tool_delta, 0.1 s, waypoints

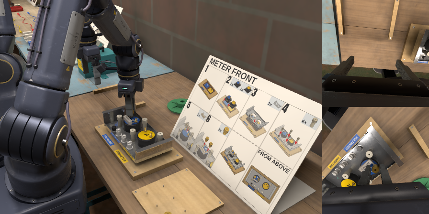R -102 502 878, 0 100 0, 12 0 99, 24. L -257 444 1032, 0 100 0, 53 0 -85, 110. Base. Camera 595, 0 49 87, 100 0 0

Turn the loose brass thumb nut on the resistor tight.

R499500500500500398500 L500500500500499501500 B500500500
